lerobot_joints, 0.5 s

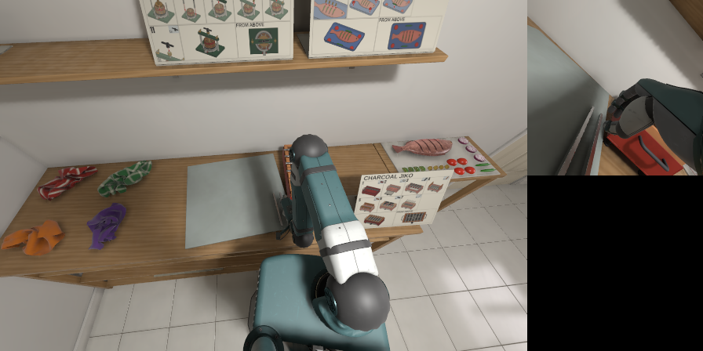R joints -18 74 134 -94 0, 440 137 96, 46 14 -88, 83 27 48, 17, tips 15 31 124, 21 63 125, 4 63 125. Torso joints 852. Base. Head 7 55. Camera 13 182 953, 57 7 -82, 12 -99 0
{"j1.pos": -17.8, "j2.pos": 73.7, "j3.pos": 134.2, "j4.pos": -93.8, "j5.pos": -0.3, "grip.pos": 17, "thumb_x.pos": 15.0, "thumb_y.pos": 30.9, "thumb_z.pos": 123.8, "index_x.pos": 21.5, "index_y.pos": 62.7, "index_z.pos": 125.3, "middle_x.pos": 4.4, "middle_y.pos": 62.8, "middle_z.pos": 125.2, "t1.pos": 851.9, "forward.pos": 0.0, "left.pos": 0.0, "turn_left.pos": 0.0, "pan.pos": 6.9, "tilt.pos": 55.1}

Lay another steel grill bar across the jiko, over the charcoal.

{"j1.pos": -17.8, "j2.pos": 77.8, "j3.pos": 130.7, "j4.pos": -94.5, "j5.pos": -0.2, "grip.pos": 17, "thumb_x.pos": 15.1, "thumb_y.pos": 30.9, "thumb_z.pos": 123.8, "index_x.pos": 21.4, "index_y.pos": 62.7, "index_z.pos": 125.3, "middle_x.pos": 4.4, "middle_y.pos": 62.8, "middle_z.pos": 125.1, "t1.pos": 852.1, "forward.pos": -0.1, "left.pos": 0.0, "turn_left.pos": 0.0, "pan.pos": 6.9, "tilt.pos": 55.0}
